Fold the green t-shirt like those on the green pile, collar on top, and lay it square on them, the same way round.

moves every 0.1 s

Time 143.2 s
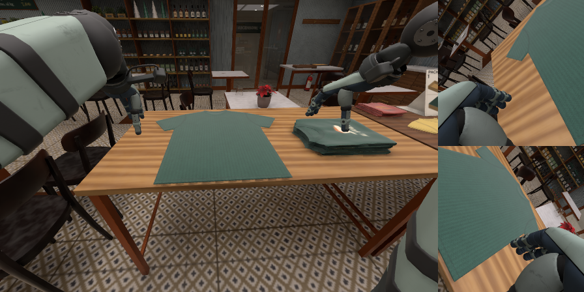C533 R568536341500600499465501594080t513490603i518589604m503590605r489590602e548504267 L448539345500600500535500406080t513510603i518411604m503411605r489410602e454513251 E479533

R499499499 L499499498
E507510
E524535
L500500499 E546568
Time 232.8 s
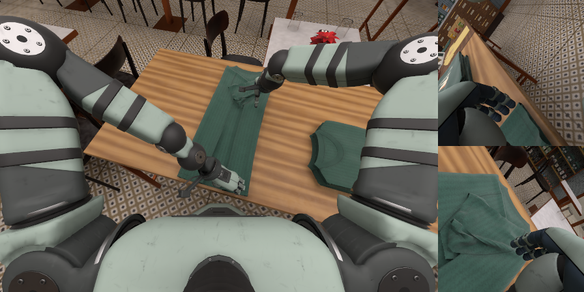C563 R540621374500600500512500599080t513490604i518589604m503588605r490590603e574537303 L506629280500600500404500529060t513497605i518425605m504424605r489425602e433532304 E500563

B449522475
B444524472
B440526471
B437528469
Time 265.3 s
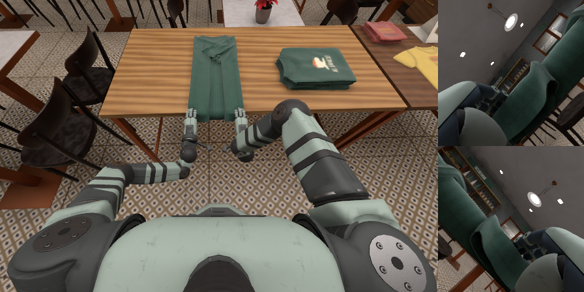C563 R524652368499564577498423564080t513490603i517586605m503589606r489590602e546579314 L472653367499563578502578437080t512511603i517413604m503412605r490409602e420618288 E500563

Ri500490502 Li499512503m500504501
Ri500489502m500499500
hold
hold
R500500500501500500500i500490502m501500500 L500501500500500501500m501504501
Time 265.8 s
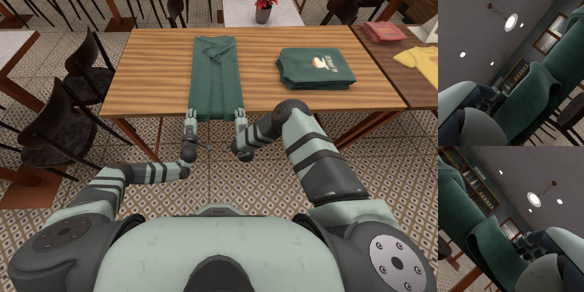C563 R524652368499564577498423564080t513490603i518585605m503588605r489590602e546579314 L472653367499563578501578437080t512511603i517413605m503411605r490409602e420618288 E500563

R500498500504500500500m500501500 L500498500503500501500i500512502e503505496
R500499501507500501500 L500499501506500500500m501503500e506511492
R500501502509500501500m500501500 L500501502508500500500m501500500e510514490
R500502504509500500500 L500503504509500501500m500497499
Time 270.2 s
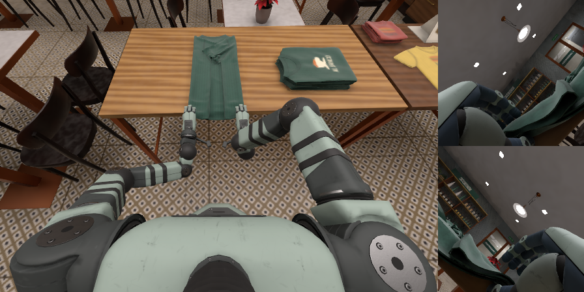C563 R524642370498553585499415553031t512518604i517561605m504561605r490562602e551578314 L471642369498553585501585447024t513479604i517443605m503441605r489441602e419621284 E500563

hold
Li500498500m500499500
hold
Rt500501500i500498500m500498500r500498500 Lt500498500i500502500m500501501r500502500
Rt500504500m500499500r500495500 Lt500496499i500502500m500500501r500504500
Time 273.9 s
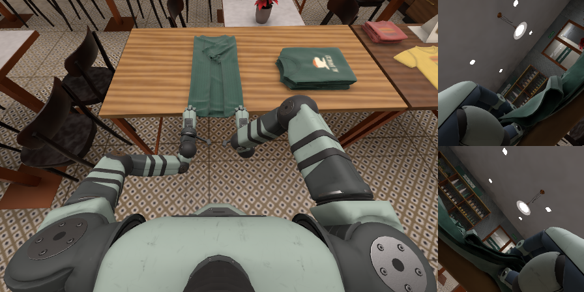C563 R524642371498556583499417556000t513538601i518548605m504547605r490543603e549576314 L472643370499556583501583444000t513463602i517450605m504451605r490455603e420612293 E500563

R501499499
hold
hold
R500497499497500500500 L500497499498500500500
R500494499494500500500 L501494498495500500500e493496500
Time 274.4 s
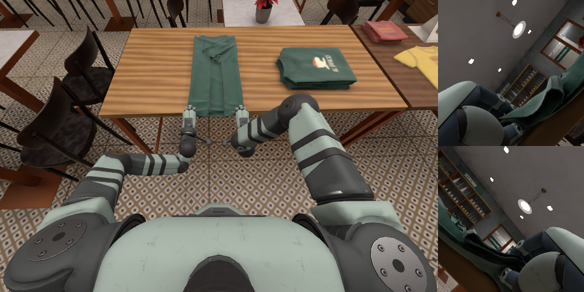C563 R524642371498558582499418558000t513538601i518548605m504547605r490543603e549575314 L471642370499558582501582442000t513463602i517450605m504451605r490455603e420611294 E500563

R500491498493500500500 L501491498493500500500e490493500
R501490497492500499500 L500490497491500500500
R501490498491500499500 L500488497491500499500
R501490498490500499500 L501487497491500499500
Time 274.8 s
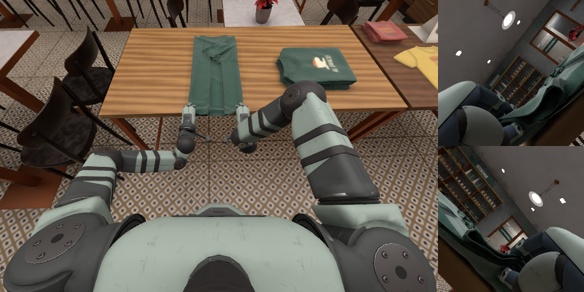C563 R524639370498567574498426567000t513538601i518548605m504547605r490543603e548565314 L471639369499568574502574432000t514463602i517450605m504451605r490455603e415608295 E500563

R501489498490500500500 L501488497490500500500
R501490498491500500500 L501489497491500500500
R501491498492501499500 L500490497492500500500
R502493498494501499500 L500492497494500500500
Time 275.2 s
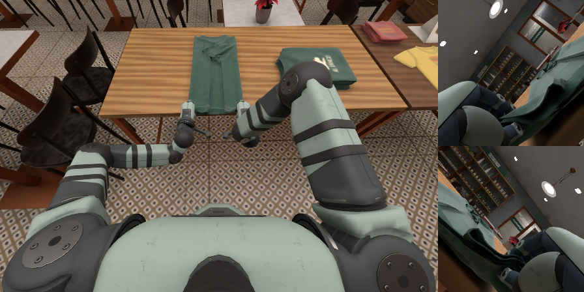C563 R524635370499576565498435576000t513538601i518548605m504547605r490543603e542553312 L471635369499576565502565424000t514463602i517450605m504451605r490455603e411602296 E500563

R501495498496500500500 L501494498496500500500
hold
hold
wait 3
L501500498
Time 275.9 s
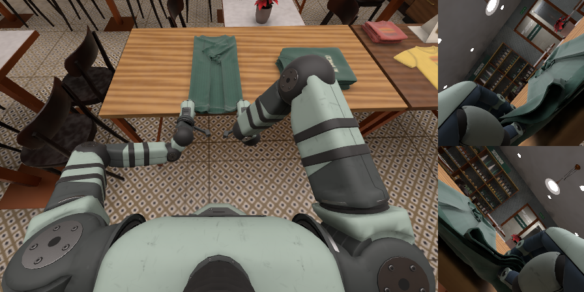C563 R524634369498578563498437578000t513538601i518548605m504547605r490543603e540549311 L472634368499578563502563422000t514463602i517450605m504451605r490455603e409601295 E500563

hold
hold
L501499498
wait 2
Le501488508
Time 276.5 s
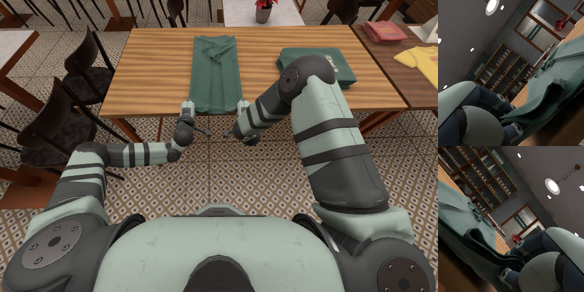C563 R524634369498578563498437578000t513538601i518548605m504547605r490543603e540549311 L472635368499578563502563422000t514463602i517450605m504451605r490455603e409601295 E500563

Le502474516
Le504466519
L501499498e506467517
Le507467515
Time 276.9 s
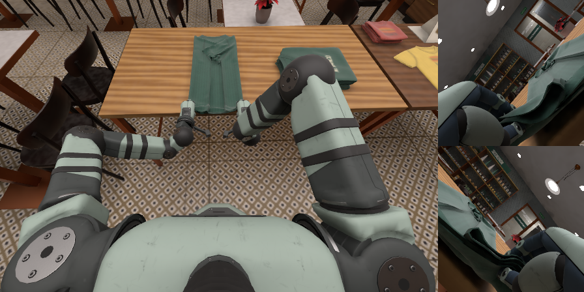C563 R524634369498578563498437578000t513538601i518548605m504547605r490543603e540549311 L472635368499578563502563422000t514463602i517450605m504451605r490455603e411588302 E500563

Le507467513
Le507470511
Le506473508
Le506476506
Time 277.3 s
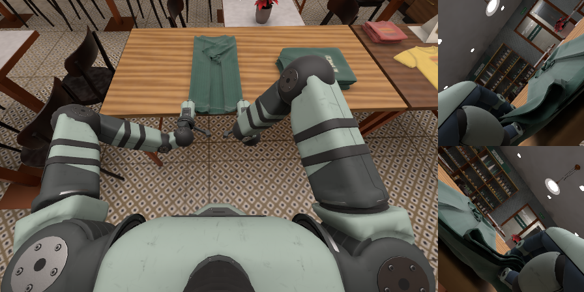C563 R524634369498578563498437578000t513538601i518548605m504547605r490543603e540549311 L472635368499578563501563422000t514463602i517450605m504451605r490455603e415574307 E500563

Le506480503
Li499523489e505482503
Le505484503
L501500498e505488502
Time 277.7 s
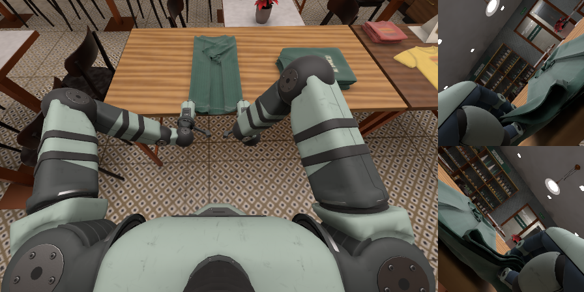C563 R524635369498578563498437578000t513538601i518548605m504547605r490543603e540549311 L472635368499578563501563422000t514463602i518451605m504451605r490455603e419565309 E500563

Lt504471482m500512495e506489502
L501500498500500500500
Le508492502
Lm502512494r500502499e512491503
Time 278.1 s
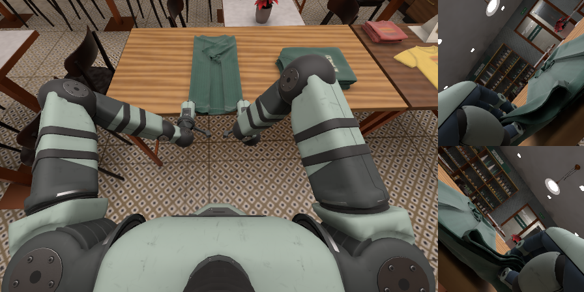C563 R524634369498578563498437578000t513538601i518548605m504547605r490543603e540549311 L472635368499578563501563422000t514463602i519451606m502451605r490456603e422560310 E500563

Le512492503
R501500498
hold
hold
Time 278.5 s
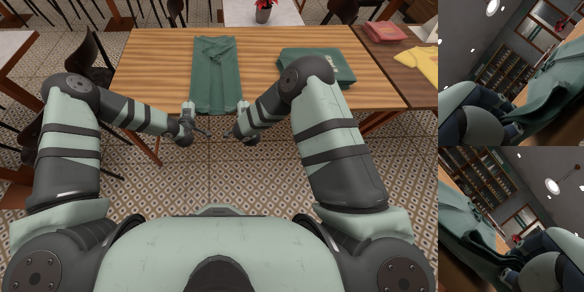C563 R524635369498578563498437578000t513538601i518548605m504547605r490543603e540549311 L472635368499578563502563422000t514463602i519451606m503451605r489456602e425558311 E500563

L500499499
hold
Le506498501
hold
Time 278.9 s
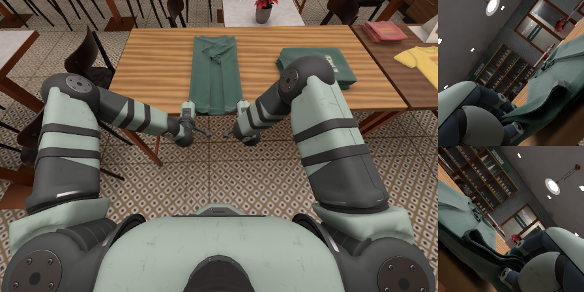C563 R524635369498578563498437578000t513538601i518548605m504547605r490543603e540549311 L472635368499578563502563422000t514463602i519451606m503451605r489456602e426557311 E500563

Le513496503
Le516496504
Le520495504
Le520495502
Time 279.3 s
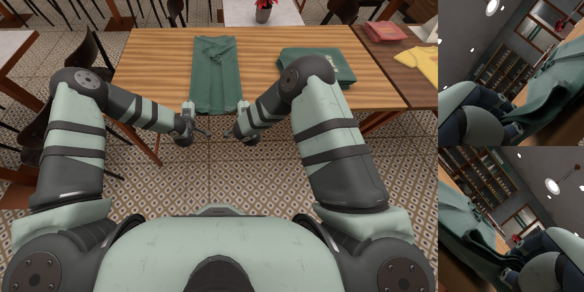C563 R524635369498578563498437578000t513538601i518548605m504547605r490543603e540549311 L472635368499578563502563422000t514463602i519451606m503451605r489456602e432555312 E500563

Le522495502
Le526495502
Le529495502
R500497497 L501497497499500500500
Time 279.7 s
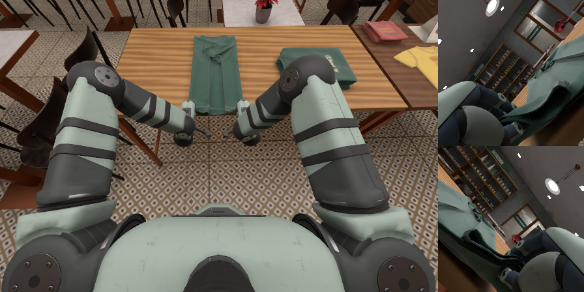C563 R524634369498578563498437578000t513538601i518548605m504547605r490543603e540549311 L472635368499578563502563422000t514463602i519451606m503451605r489456602e442553313 E500563

R501494494498500500500 L501493495498500500500
R500490492497500500500 L500491492498500500500e500492498
R500489491497500499500 L500490491497500500500e502490498
R501489491497501499500 L501488491497500500500e500488497
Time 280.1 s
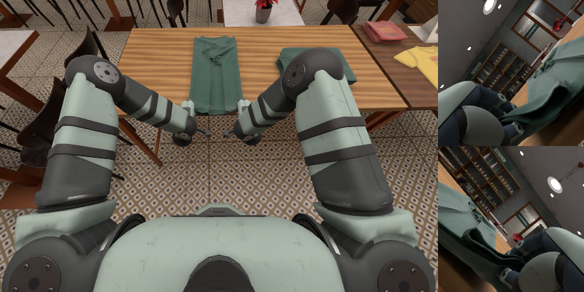C563 R524631367499580560498440580000t513538601i518548605m504547605r490543603e541545310 L472632366499580560501560420000t514463602i519451606m503451605r489456602e442549312 E500563

R501488491496501500500r500499500 L501488490496500500500
R501488490496500500500 L501488490496500500500
R501486490496500500500 L501487489496500500500
R500486489495500500500 L501485489496500500500
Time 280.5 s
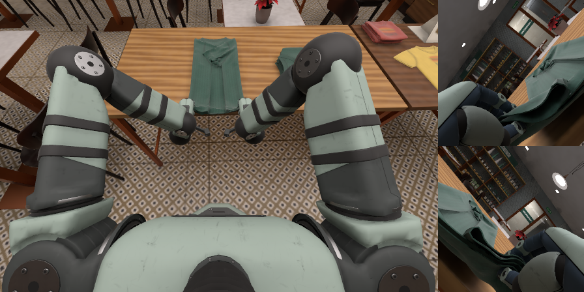C563 R524627363499583556498444583000t513538601i518548605m504547605r490542603e542538307 L472627362499583556502556417000t514463602i519451606m503451605r489456602e440544311 E500563

R500485489495500500500 L501485488495500500500
R501484489495500499500 L501484488495500500500
R501484489495500500500 L501484488495500500500
R501483488495500500500 L501483488495500500500
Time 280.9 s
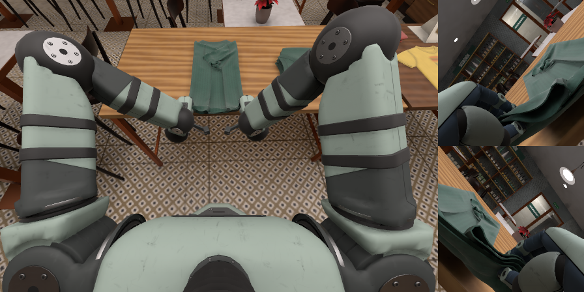C563 R524621359499587549498451587000t513538601i518549605m504547605r490542603e544528303 L472621358499587550502550413000t514463602i519451606m503451605r489456602e437537308 E500563

R501483488495500500500 L501483488494500500500
R500483488494501499500 L501482487494500500500
R500482488494501499500 L501482487494500500500
R501482487494500500500 L501482487494500500500
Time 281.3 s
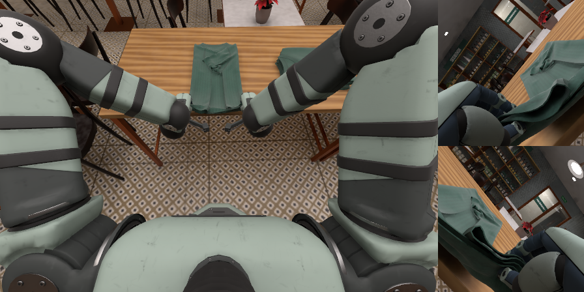C563 R524614354499591542498458591000t513538601i518549606m504547605r490542603e547519296 L472614353499591542502542409000t514463602i519451606m503451605r489456602e434529303 E500563

R501482487494500500500 L500482487494500500500
R501482488494500500500 L501482487494500500500e488487487
R501482488494500500500 L501482487494500500500e488489488
R501482488494500500500 L501482487494500500500
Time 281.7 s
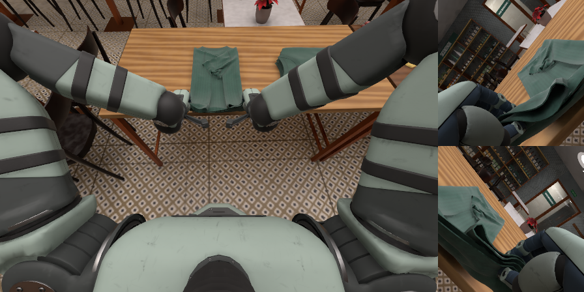C563 R524606349499594534498466594000t513538601i518549606m504547605r490542603e553512289 L472606348499594534502534406000t514463602i519451606m503451605r489456602e430523298 E500563

R501482488494500499500 L501482488495500500500
R501483488495501499500t505527483 L501483488495500500500
R501483487495501500500 L500483487494500500500
R501484488495500500500 L500483487494500500500
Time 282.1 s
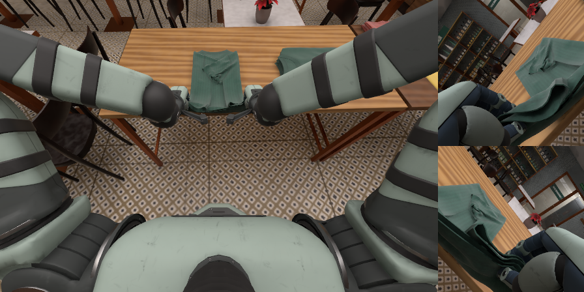C563 R524599344500596526498474596000t513539601i518549606m504547605r490542603e557506281 L472599343500596526502526404000t514463602i519451606m503451605r489456602e426517292 E500563

R501484489495500500500 L500484488495500500500
R501484489495500500500i498476488 L501485489495500500500
R501485489495500500500 L501485489495500500500
R500486489495500499500m500490495 L501485490495500500500
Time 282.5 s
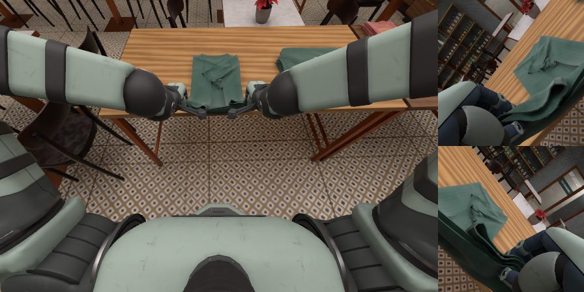C563 R524593339499598519498481598000t513539601i518548606m504547605r490542603e562502274 L472593338500598519502519402000t514463602i519451606m503451605r489456602e423513286 E500563

R500486490495500499500e512498491 L500486490496500500500
R500486491495501500500m501490495e516500494 L500486490496500500500
R501487491496501500500e515501495 L500487491496500500500
R501488492496500500500t505528482e512501496 L501488492496500500500
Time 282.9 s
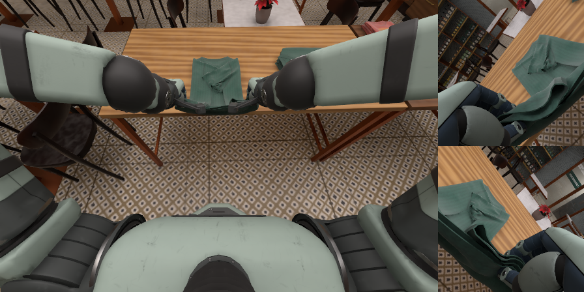C563 R524587335500599513498487599000t513539601i519548606m503546604r490542603e567501271 L472588334500599513502513401000t514463602i519450606m503451605r490457602e420511281 E500563

R500489493497500500500e511501497 L501488492496500500500
R500490493497500500500e509501498 L500489492496500500500
R501491493497500499500e509501499 L499491493497500500500
R500493495e506501500 L500494495
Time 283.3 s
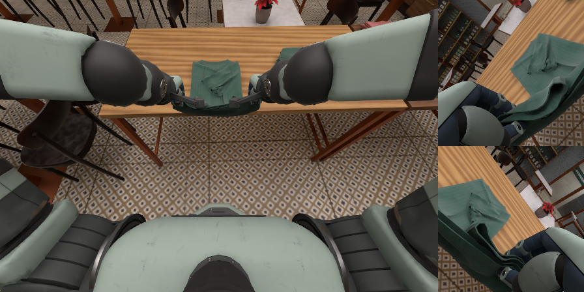C563 R524583332500600508498492600000t513539601i519549606m503546605r490542603e571501269 L472583331500600508502508400000t514463602i519450606m503451605r490457602e418510278 E500563

R500497497499500500500
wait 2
L500499499
hold
L499499499
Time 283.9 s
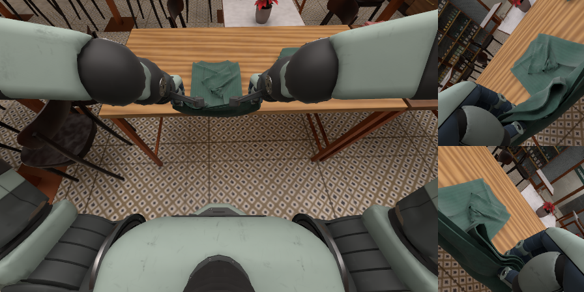C563 R524583332500600507498493600000t513539601i519549606m503546605r490542603e572502269 L472583331500600507502507400000t514463602i519450606m503451605r490457602e418509278 E500563

L499499500
hold
L500499499
hold
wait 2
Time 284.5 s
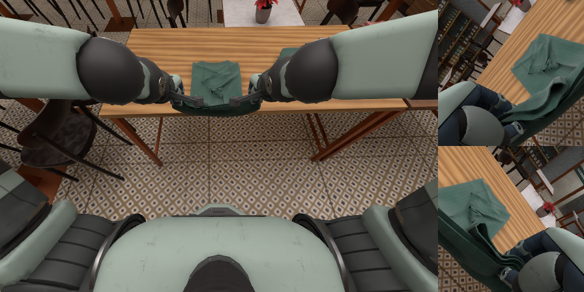C563 R524583332500600507498493600000t513539601i519549606m503546605r490542603e572502269 L472583331500600507502507400000t514463602i519450606m503451605r490457602e418509278 E500563

R500498496 L500498496
R501497494499500500500e505502501 L500497493499500500500
R501496491e508503501 L501496490
R501496489499500500500e508503501 L501495489499500500500
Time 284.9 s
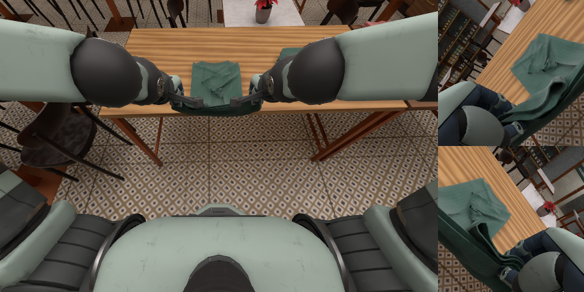C563 R525582330500600506498494600000t513539601i519549606m503546605r490542603e574502269 L472582329500600506502506400000t514463602i519450606m503451605r490457602e418509276 E500563

R501495488499500500500e507502499 L501495489498500501500
R501494488498500500500e507502498 L501495488
R501494488e507502498 L501495488498500500500
R501494488499500500500e506502499 L500495487
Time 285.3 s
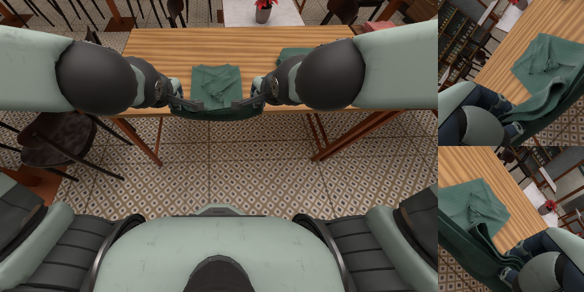C563 R525580325500600504498496600000t513539601i519549606m503547605r490542603e577503268 L473580324500600504502504400000t514463602i519450606m503451605r490457602e418507274 E500563

R500495488499500500500e506502499 L500495488499500500500
R500495489498500500500e506502500 L501495489499500500500
R501496490e505503501 L501495490
R501497492e504503502 L501496492499500500500
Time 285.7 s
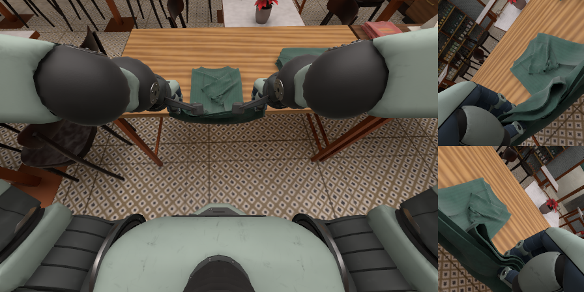C563 R525578321500600502498498600000t513539601i519549606m503547605r490542603e580504267 L473578320500600503502503400000t514463602i519450606m503451605r490457602e417506271 E500563

R500498495e502502502 L500498495
hold
hold
hold
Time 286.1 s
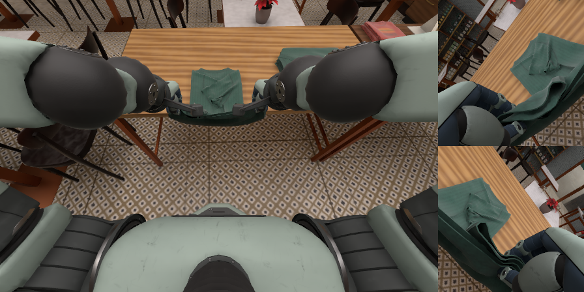C563 R525578320500600502498498600000t513539601i519549606m503546605r490542603e580504267 L473578319500600502502502400000t514463602i519450606m503451605r490457602e417506270 E500563

hold
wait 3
R500497505e502505508 L501497505
R501495511499500500500e503509514 L501495511499500500500
R502494517e502508514 L501494517
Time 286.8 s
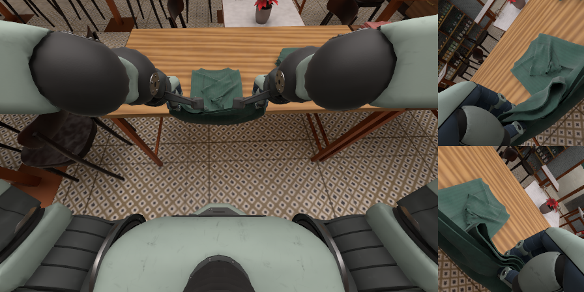C563 R525576324500600501498499600000t513539601i519549606m503546605r490542603e581506270 L473577322500600501502501400000t514463602i519450606m503451605r490457602e417506272 E500563

R501494520e499505511 L501494520
R501495521499500499500e496504510 L500494521
R500496521 L500496522499500500500
R500498523 L500498523
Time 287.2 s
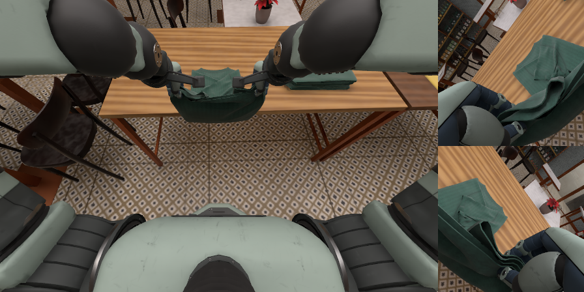C563 R526574333500600500497500600000t513539601i519549606m503546605r490542603e580507274 L473575332500600500502500400000t514463602i519450606m503451605r490457602e418507275 E500563

R500499524 L500499523
R500500523 L499499523
R499500520 L499499521
R499499517 L499499517e503506512
